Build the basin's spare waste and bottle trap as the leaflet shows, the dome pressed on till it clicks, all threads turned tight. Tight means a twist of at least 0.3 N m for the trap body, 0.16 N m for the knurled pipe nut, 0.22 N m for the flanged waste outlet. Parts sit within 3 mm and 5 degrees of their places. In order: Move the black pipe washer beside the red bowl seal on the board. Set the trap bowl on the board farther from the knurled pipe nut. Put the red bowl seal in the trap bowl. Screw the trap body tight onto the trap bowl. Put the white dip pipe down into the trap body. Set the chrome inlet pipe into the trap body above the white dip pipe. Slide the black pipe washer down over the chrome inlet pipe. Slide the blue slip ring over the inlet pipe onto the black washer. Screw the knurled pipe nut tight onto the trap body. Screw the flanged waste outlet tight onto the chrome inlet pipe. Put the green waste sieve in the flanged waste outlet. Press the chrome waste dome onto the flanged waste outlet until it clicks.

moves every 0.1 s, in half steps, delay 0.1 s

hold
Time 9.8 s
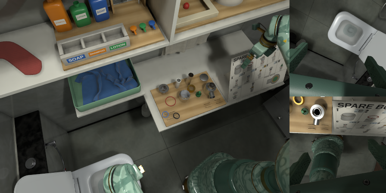C564 R629685387500600500581500559110e657648323 L485689256501600500419500441110e532623202

Re510504505
Re523508514
Re532508517 L502498500
hold
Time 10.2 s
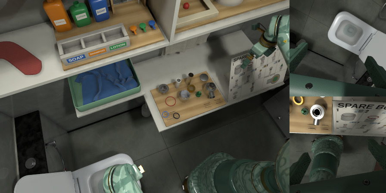C564 R629685387500600500581500559110e661649325 L485689256501600500419501441110e532623202

hold
hold
hold
B500502499
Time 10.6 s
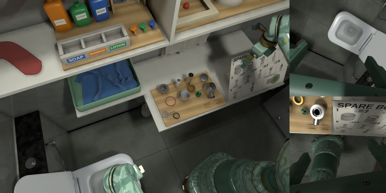C564 R629685387500600500581500559110e661649326 L485689256501600500419500441110e532623202

B501507497
B503513494
B504520491
R496498498 B506527488
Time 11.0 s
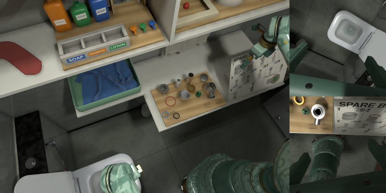C564 R627686386500600500582500557110e658649323 L481689256500600500418500442110e526623202

B507533485
B508539482
B509543480
B510547479
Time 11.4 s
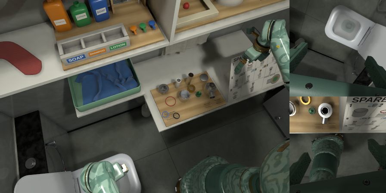C564 R619685380500600500585500553110e646650316 L466689258501600500416500446110e509623201

B511550477
B511553476
B511554476
B512554475
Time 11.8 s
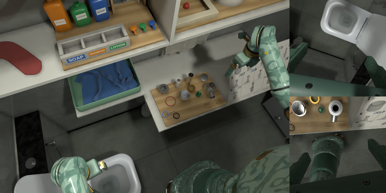C564 R606685372500600500588500547110e629650307 L445689262501600500412500452110e484623202

B512553475
B511552477
B510550478
B510546479
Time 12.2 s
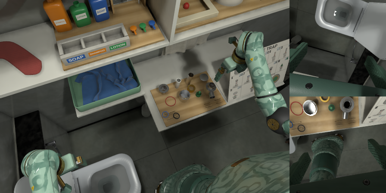C564 R593685366500600500591500541110e612650299 L425689267501600500409501459110e460623205

B509542481
B508537483
B506532486
B505525489
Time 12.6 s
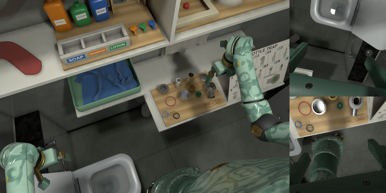C564 R584685362500600500593500536110e599650294 L411689272501600500407501464110e442623208

B504519491
B503512494
hold
hold
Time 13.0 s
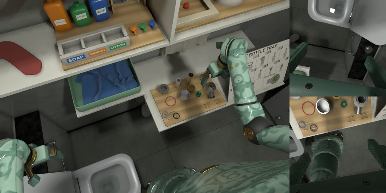C564 R580685361500600500594500534110e595650293 L406689274501600500406501465110e436623209

hold
hold
hold
hold
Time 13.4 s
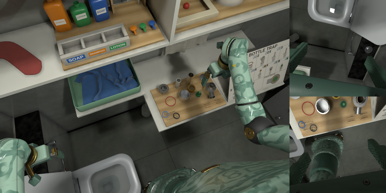C564 R581685361500600500594500534110e595650293 L406689274501600500406500465110e436623209

hold
hold
hold
R510496505502498496500
